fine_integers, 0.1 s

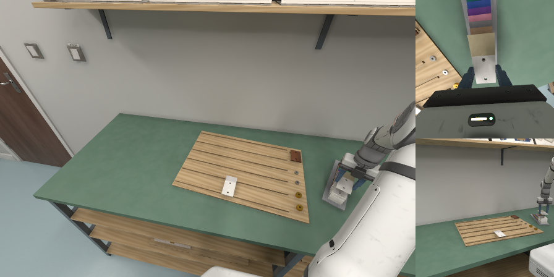R 534 -292 102, 0 0 -100, -47 -88 0, 49. Base. Camera 7 167 698, 75 15 -65, 19 -98 0
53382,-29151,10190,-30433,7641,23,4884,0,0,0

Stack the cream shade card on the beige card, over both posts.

53411,-29152,9660,-30432,7640,11,3770,2,-1,0
